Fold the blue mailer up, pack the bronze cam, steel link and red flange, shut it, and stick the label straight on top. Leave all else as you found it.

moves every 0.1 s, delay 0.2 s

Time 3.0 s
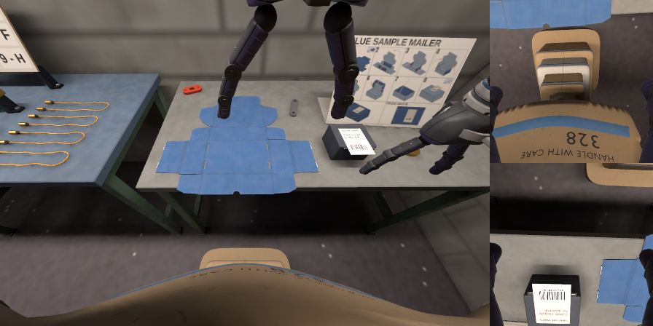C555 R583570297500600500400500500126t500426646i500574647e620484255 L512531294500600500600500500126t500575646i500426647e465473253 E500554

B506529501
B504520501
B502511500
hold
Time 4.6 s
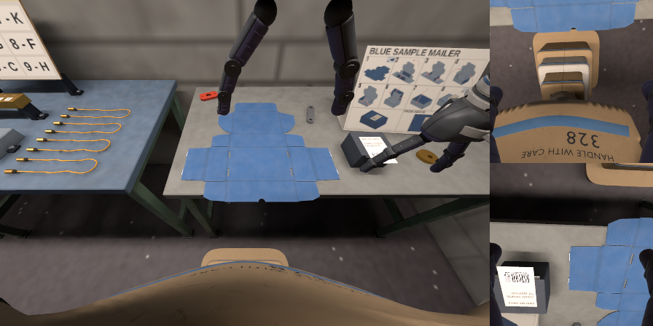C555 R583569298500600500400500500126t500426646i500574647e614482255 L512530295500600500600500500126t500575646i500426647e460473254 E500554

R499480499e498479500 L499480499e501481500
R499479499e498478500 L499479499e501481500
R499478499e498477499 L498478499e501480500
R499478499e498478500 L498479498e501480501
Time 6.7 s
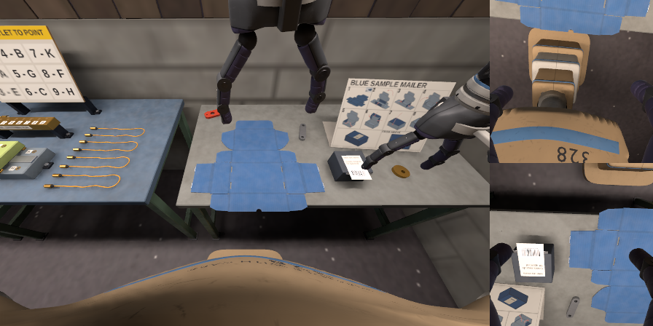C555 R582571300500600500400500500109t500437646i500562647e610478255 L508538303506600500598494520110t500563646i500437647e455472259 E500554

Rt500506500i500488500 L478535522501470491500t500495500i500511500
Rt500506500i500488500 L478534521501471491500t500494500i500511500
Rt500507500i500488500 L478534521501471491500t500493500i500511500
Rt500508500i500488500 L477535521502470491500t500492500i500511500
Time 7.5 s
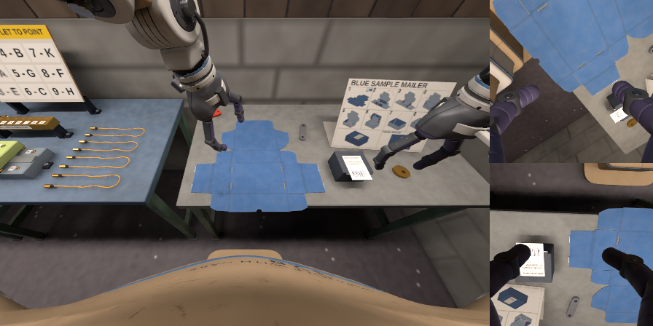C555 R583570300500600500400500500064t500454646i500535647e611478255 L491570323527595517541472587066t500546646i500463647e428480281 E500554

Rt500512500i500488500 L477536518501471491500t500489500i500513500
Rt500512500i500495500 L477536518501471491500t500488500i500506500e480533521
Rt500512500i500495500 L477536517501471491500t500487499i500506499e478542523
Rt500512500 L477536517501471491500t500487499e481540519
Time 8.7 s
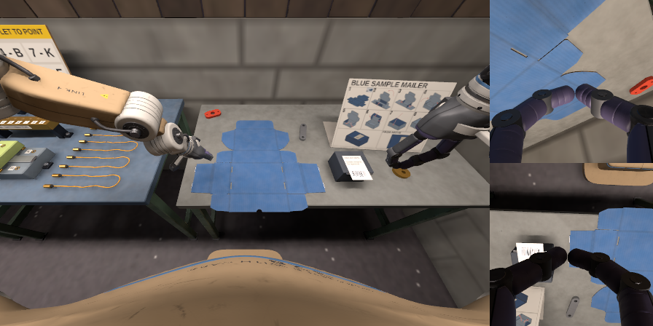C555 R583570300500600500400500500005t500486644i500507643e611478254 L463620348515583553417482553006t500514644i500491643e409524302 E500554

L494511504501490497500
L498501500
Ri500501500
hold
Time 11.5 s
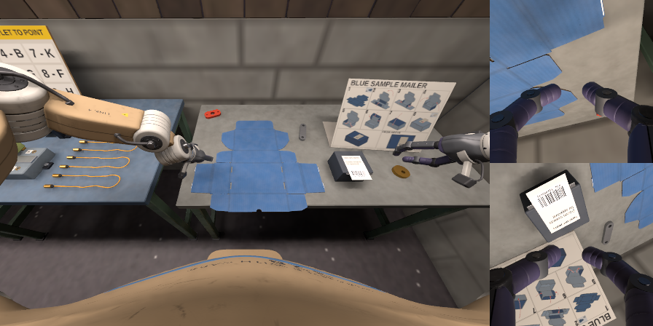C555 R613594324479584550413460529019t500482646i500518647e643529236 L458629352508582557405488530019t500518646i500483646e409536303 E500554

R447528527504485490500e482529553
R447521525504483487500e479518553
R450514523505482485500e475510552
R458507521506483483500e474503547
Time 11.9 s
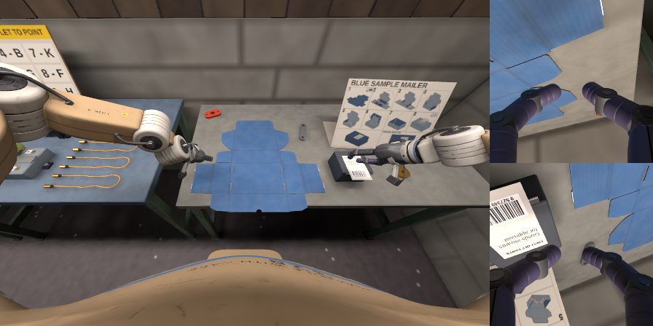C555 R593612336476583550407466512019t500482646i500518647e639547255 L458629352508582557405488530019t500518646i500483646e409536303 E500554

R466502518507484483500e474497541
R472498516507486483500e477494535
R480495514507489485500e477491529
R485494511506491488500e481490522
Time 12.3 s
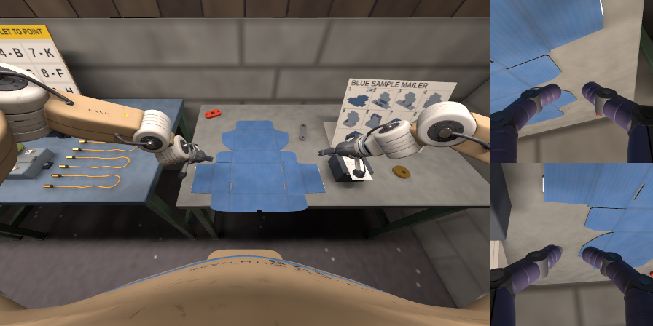C555 R575617345483584551402490484019t500482646i500518647e628549275 L458629351508582557405488530019t500518646i500483646e410536303 E500554

R490495508504493491500e485492516
R495496504502496495500
R498498501501499498500
R499498499
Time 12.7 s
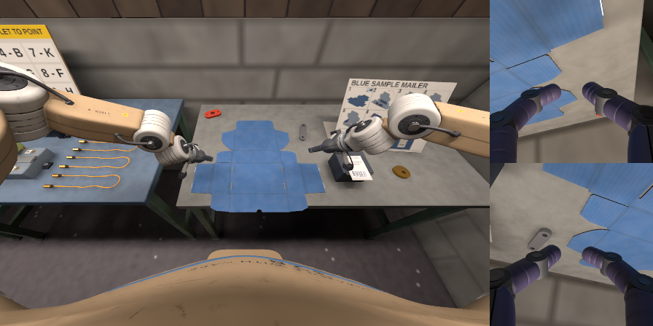C555 R569616351491582556405510470019t500482646i500518647e621545285 L458629351508582557405488530019t500518646i500483646e410536303 E500554

hold
hold
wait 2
R500519507503499500500 L500512510504502500500
R501539516505497500500 L499526521507503500500e499531498
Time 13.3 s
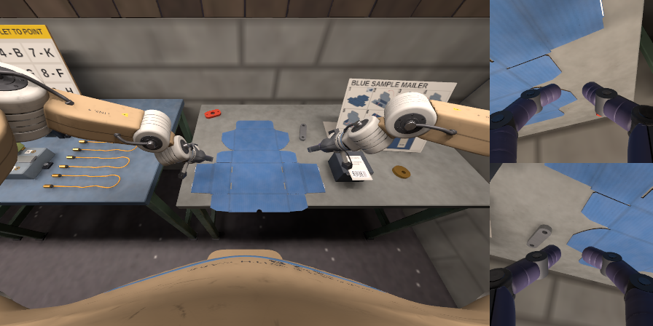C555 R568615352492582557406512469019t500482646i500518647e620545285 L458629351508582557405488530019t500518646i500483646e410536303 E500554

R503547519506497500500 L498529523508504500500e496538495
R504546518507497500500 L497526520508503500500e499533495
R504542514507497500500 L498520512506502499500e502525496
R502536510506497500500 L500515505503502499500e501518496
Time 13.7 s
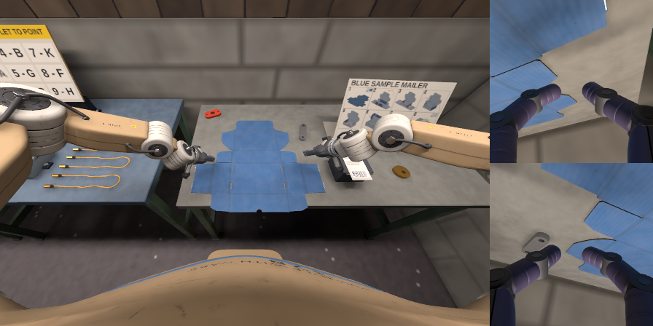C555 R569629358490579560407513467019t500482646i500518647e619553284 L458638359510578562407485533020t500518646i500483646e409545302 E500554

R501528505 L500514501e502518496
R499521499 L500514498501500500500e503517496
R494512491 L501509492e503510498
R489503485 L501502485
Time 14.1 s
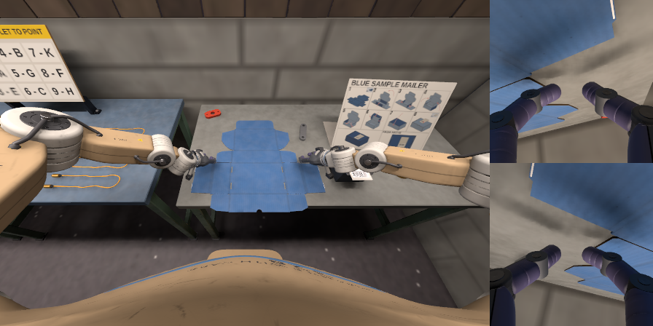C555 R570645363488575565408516465019t500482646i500518647e615562284 L458646363511575566407484534020t500518646i500483646e410554300 E500554

R486501478 L494501477
R483501473i500504501 L486501473i500496502e479503492
R481501471i500505502 L481501471e474505488
R480500471i500507502 L480501471i500495502e475504487
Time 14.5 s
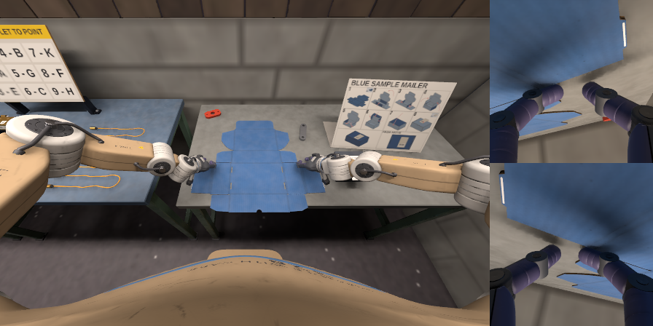C555 R566648358488574566408516465016t500482646i500514646e615565283 L458648357511574566407484534017t500518646i500485645e408556299 E500554

R481500471i500508502 L481502472e475505485
R483501472i500508502 L481502472e475506484
R487501476i500508502 L483502475i500495502e479506485
R490501480i500508503 L487502480e483506486
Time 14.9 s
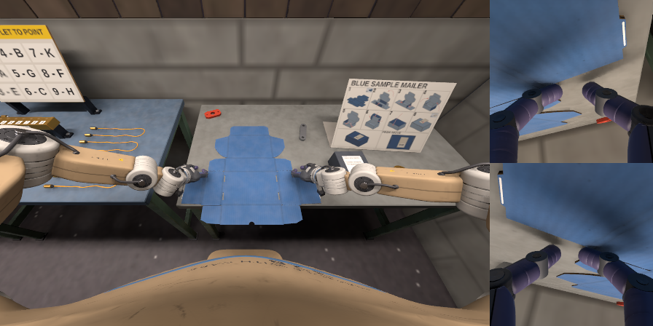C555 R559648346488574566408516465016t500482646i500514645e616567281 L450648346512574566407484534018t500518646i500484646e396558293 E500554

R494501487i500509503 L492502487i500495502
hold
Li500495501
Ri500509503
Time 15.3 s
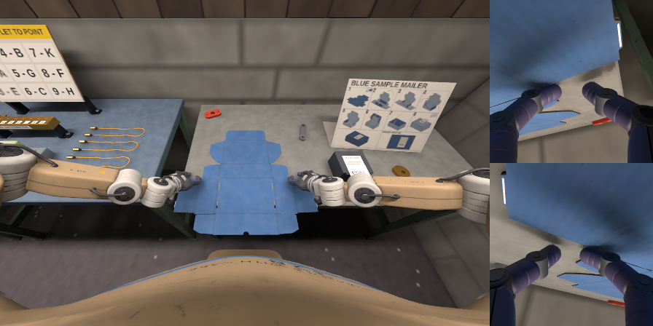C555 R555648339488574566408516465017t500482646i500516646e616569280 L445648339512574567407484534019t500518646i500483647e389559288 E500554

R498499496500499499500t500494500i500515502 L499501497499500499500t500505500i500489501
R491488485499495499500t500482500i500530501 L499495499495500491500t500515500i500478501
R482478474497490500500t500474500i500543498 L500487501492500483500i500475500
R473480466497487501500i500536496e504491502 L500481504491500478500i500478499
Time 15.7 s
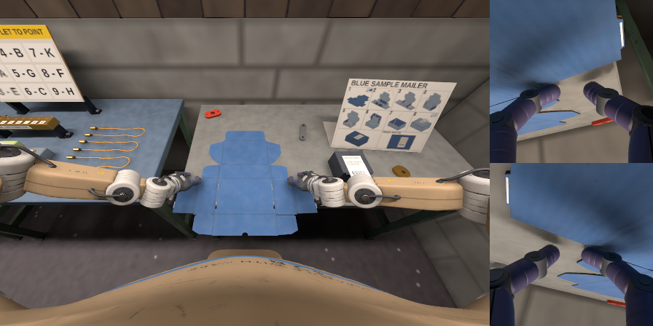C555 R554647338487575565408516464026t500478646i500521647e616569280 L445648338513574566407487534025t500521646i500480646e388559287 E500554

R468488462497486501500i500508498 L499481504491500477500i500498499
R462493458496484501500i500493501 L499483506491500477500i500507500
R460496455495483501500i500489502 L499486508491501478500
R458496452495482501500i500493501 L499488510490501477500
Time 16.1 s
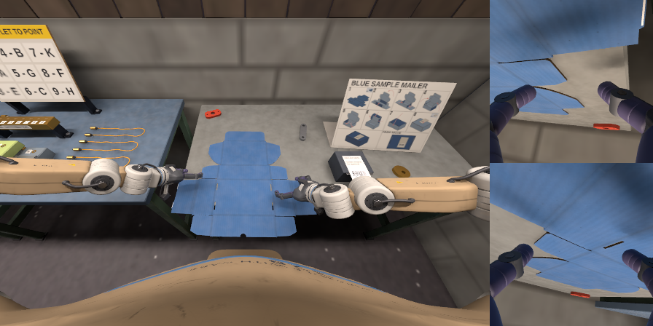C555 R542641323475577558417513446082t500455646i500554645e618566280 L445641340537574556408521533057t500533646i500460646e380554282 E500554

R457496452495482501500 L499489511490500477500
R459497454496483501500i500498500e474508515 L500492511491500478500
R460497455496483502500 L500495510491500478500i500501500
R460497455495483501500 L501496510491500477500
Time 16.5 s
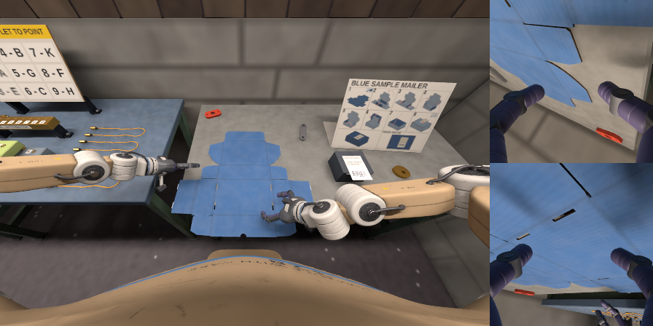C555 R523639302460580544434508426074t500455646i500545646e611570284 L446636345560565546421555527050t500533646i500467647e376554278 E500554

R462497458495484501500 L501497509491500477500
R472499469496487501500 L502500508491500478500
R482503481497492501500 L503502506491500478500
R487507490499496500500 L504503506492499477500
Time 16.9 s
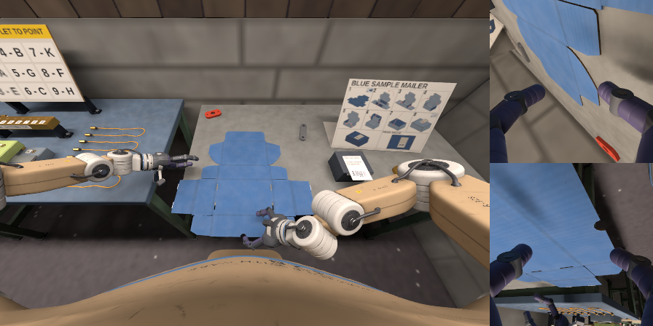C555 R506638284450582528453502412074t500455646i500545647e596574290 L446635349580547538444581517050t500533646i500467647e380561279 E500554

R489511495 L503504505492499479500
R489518498e493509496 L502503501495499487500
R491525500e495510494
R495526501 L501499498500500499500
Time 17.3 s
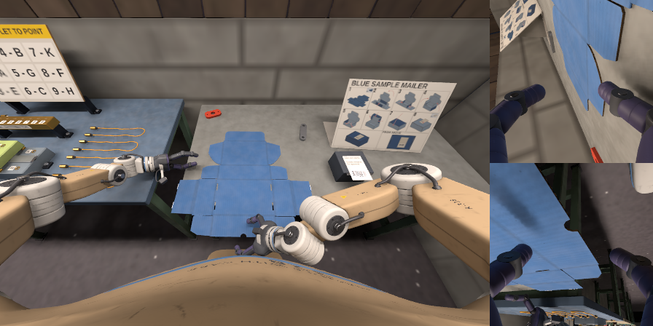C555 R500643280448582524458500409073t500455646i500545647e590578289 L447637352591525533471596505050t500533646i500467647e393576280 E500554

R499524502 L504499499
R501515501 L519500500
Rt500501500 L534501501
L542501501
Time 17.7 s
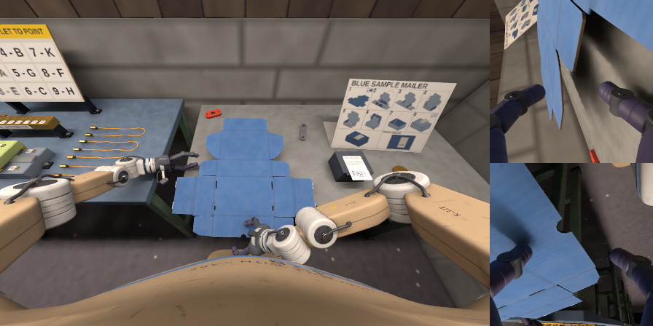C555 R497654281449582524458501409073t500455646i500545647e588582287 L449637352591523533473596505050t500533646i500467647e397579281 E500554

L542500500
L543500499
L539499498
R501500499 L526498498
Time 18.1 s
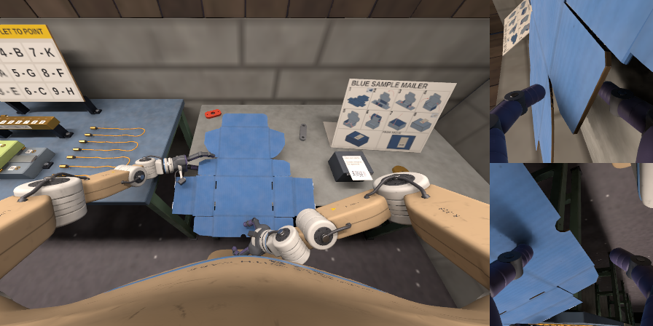C555 R497654281448582525458501409073t500456646i500545647e588583286 L466638353591523533474596505050t500533646i500467647e401580282 E500554

R500496499500501501500 L509498499t500499500i500501500
R497479500502509503500 L500499499t500494499i500509499
R493464501504516504500t500499499 L499500499t500495500i500504500
R494469502503515503500t500499500 L500500499t500491498i500513497
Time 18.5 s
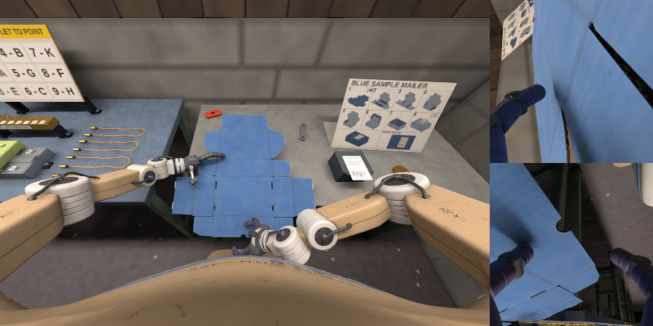C555 R497653281448581526456501410072t500456646i500545647e588583286 L475639353591524533473596505049t500533646i500468647e404581283 E500554

R496482504502510502500 L500500499t500486496i500520493
R498490506502506502500 L500500499t500485495i500523492
R499494510503506502500 L500500499t500494498i500509497
R498495524504511503500 L500500499t500507504i500487506
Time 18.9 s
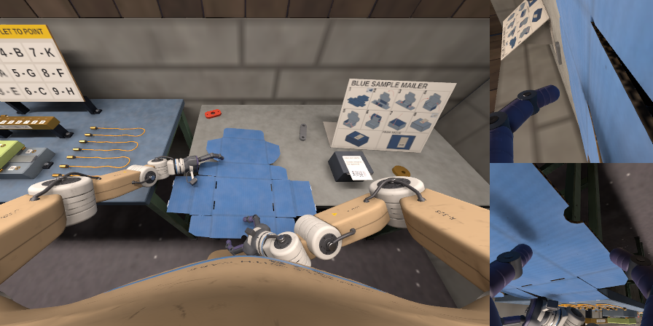C555 R495642283451578538440502420073t500455646i500545647e586585285 L474639353591523533473596505018t500520643i500486642e405581283 E500554

R496496539504517504500 L500500499t500510505
R496498546505519505500
R498500549506520505500 Lt500505501
R499505549506520505500
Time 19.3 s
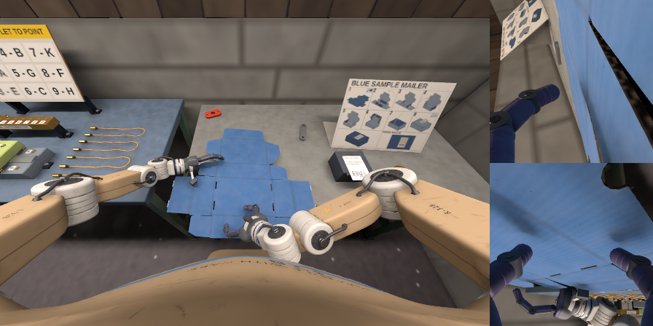C555 R494640296456574551426502433073t500455646i500545647e582582289 L474640353591524533473596505027t500523646i500479646e406582283 E500554

R500510543505519505500
R501511528503513504500
R501511515502506502500
R501514507501502500500
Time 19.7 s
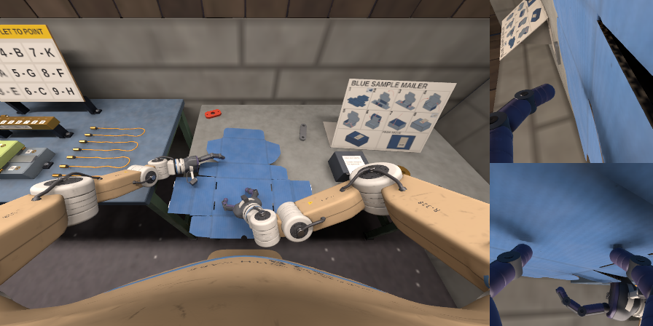C555 R493644316467567567410500456073t500455646i500545647e575580291 L474640353591524533473596505032t500525647i500477647e406582284 E500554

R501517504
R502513501 L499500498t500500499
R502509500 Lt500498498
Lt500497498
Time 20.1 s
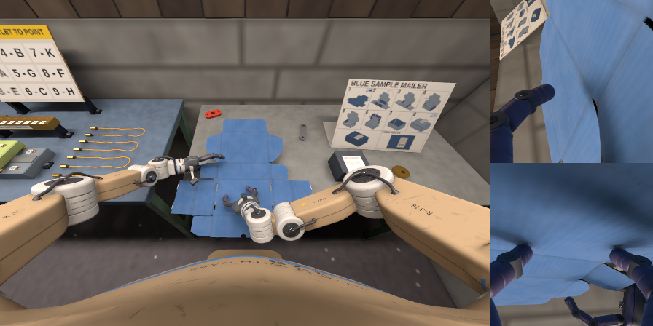C555 R493648320469565569409500460073t500455646i500544646e571582290 L474640354591524534473596505035t500528647i500477647e406582284 E500554

Lt500496498
Ri500500501
L498500498501500500500i500502499
L499498496508504503500t500496499i500501500
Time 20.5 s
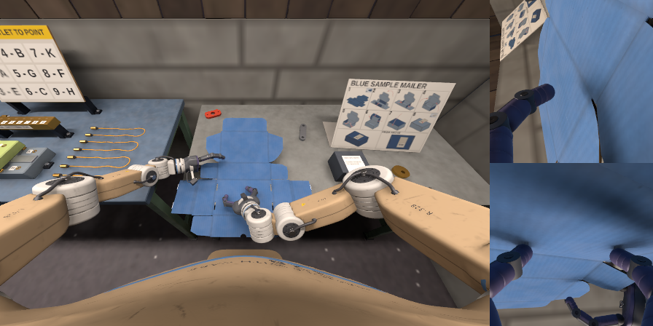C555 R493648320469565570409500460073t500455646i500544646e571582290 L474640354591524533473596505034t500527647i500477647e406582285 E500554

L499496493516508506500t500497499i500502500
Ri500500502 L500494492520510508500t500493498i500506498
Rt500500501 L500493492520510508500t500488497i500512496
L500493491519511508500t500483494i500518493
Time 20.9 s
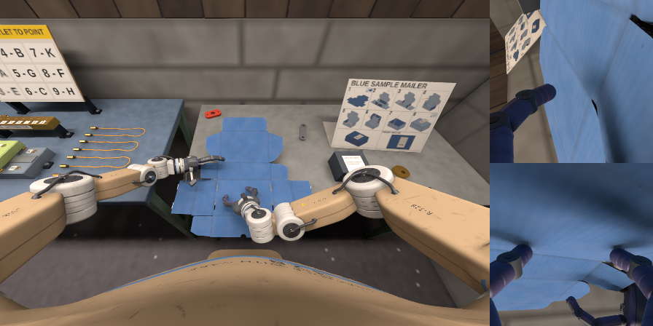C555 R493648320469565570409500460073t500455646i500544646e571582290 L474640352592525530468592522033t500528647i500478646e406581285 E500554

R502508500 L500494491519512509500t500484494i500515494
L500495492519513509500t500500501i500490504
L499495492518515508500
L499495491517516508500t500505502
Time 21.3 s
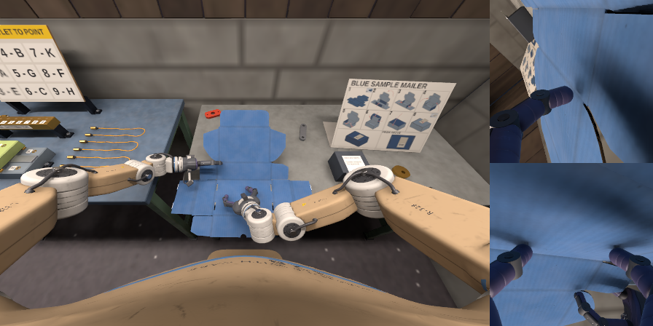C555 R493648320469565569409500459073t500455646i500544647e571582290 L475638349593529523463577553006t500517644i500495640e403577287 E500554

L499496491517516508500
L499496491516515508500t500496499
Rt500501500 L499496492517515508500t500494499
L499496491517515506500t500492498
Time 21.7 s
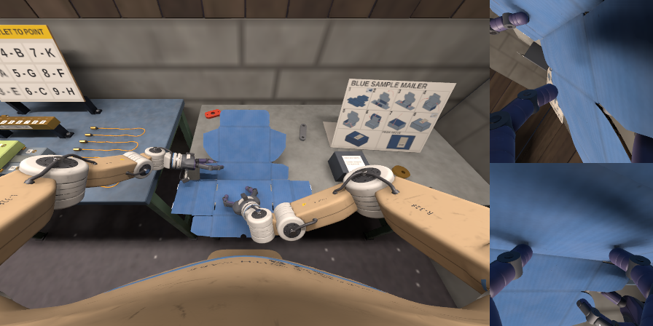C555 R493648320469565569409500459072t500455646i500544647e571582290 L474637345593536510470556578033t500528648i500479647e404572290 E500554

Ri500501501 L499496489518516505500t500491498e505490508
L498496487518516503500t500490497
L498497486517516502500t500490497
Rt500501501 L498499485518517501500t500490497
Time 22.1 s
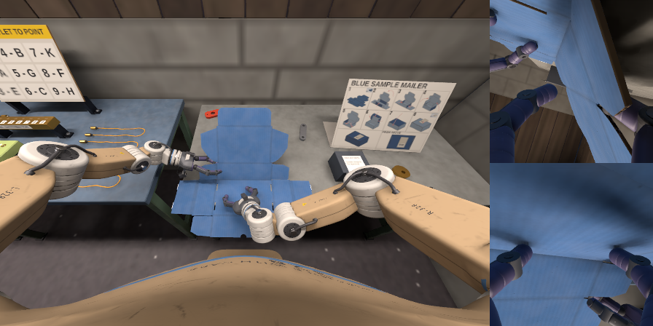C555 R493648320469565569409499459073t500455646i500544647e571582290 L473636342590543500485531594031t500527647i500479647e405567294 E500554

L498500486516516501500t500490497
L499500490509510500500t500490498
L500500495503504500500t500491498
hold
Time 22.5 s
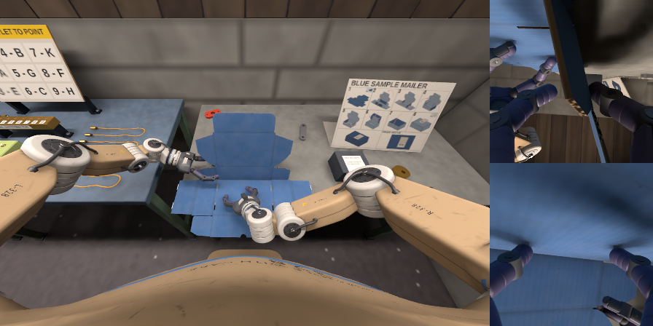C555 R493648320469565569409500459072t500455646i500544647e571582290 L472636337589545491507507600027t500523646i500479647e406565295 E500554

L500499497
hold
Lt500495498
L500500498500501500500t500496499i500501500
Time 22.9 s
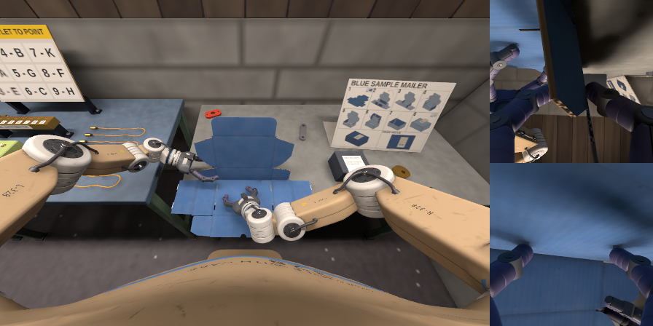C555 R493648320469565569409500459072t500455646i500544647e571582290 L472636337589545490509505599025t500520646i500479647e406565296 E500554

L498499499501505502500t500495499i500507498
L497499500502509503500t500492497i500512496
L496499501503510504500t500488496i500517494e513502503
L496499501503511504500t500490497i500509497e515502502
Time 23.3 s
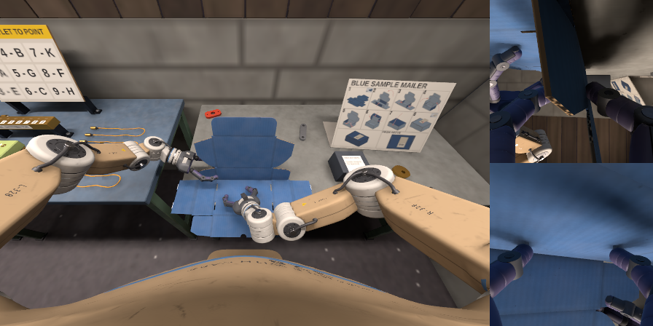C555 R493648320469565569409500459072t500455646i500544647e571582290 L471636337587547486514504599022t500521646i500482646e407565296 E500554

L496499500504511504500t500490496i500507497e519507502
Rt500499500 L496500500504512504500t500494497i500499500e525511501
L495501500503512505500t500492497i500502499e531512500
L496499500503511504500i500502499e536510500
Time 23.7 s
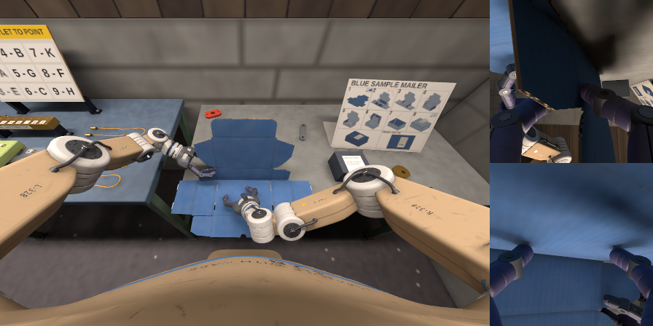C555 R493648320469565569409500459072t500456646i500545647e571582290 L470637337581553476529500596004t500515645i500495641e414567297 E500554

Lt500489497i500507498e526505500
hold
Li500508498
L500498497t500489496i500509497
